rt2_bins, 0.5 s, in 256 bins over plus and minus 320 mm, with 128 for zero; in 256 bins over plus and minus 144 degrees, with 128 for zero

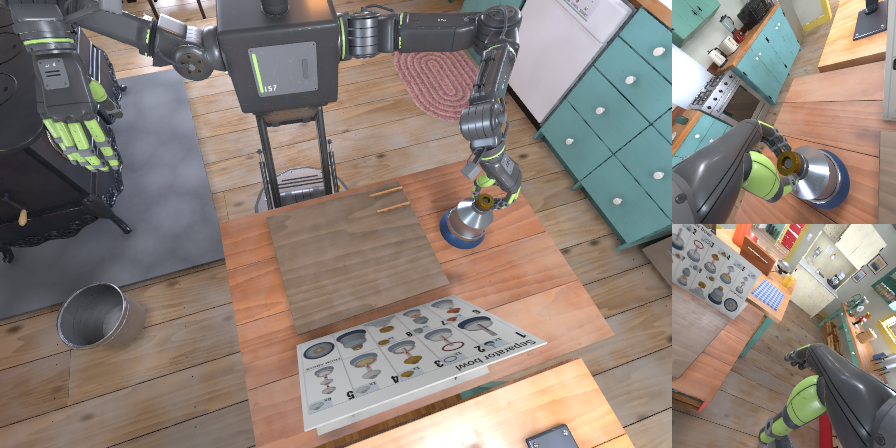R 368 -324 383, 0 0 -100, 100 0 0, 96, tips 15 -12 123, 21 106 124, 4 106 125, -13 107 122, -28 104 102. L 507 426 164, -1 -1 -100, -61 -79 1, 30, tips 16 -25 124, 24 -70 125, 6 -69 125, -10 -40 62, -21 -39 56. Base. Camera 825 -19 827, -43 10 -90, 19 98 1

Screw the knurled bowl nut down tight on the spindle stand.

0 128 128 128 128 128 128 0 128 128 128 128 128 128 128 128 128 128 128 128 128 128 128 128 127 128 128 127 81 216 128 129 128 128 128 128 128 128 128 128 128 127 128 128 127 128 128 128
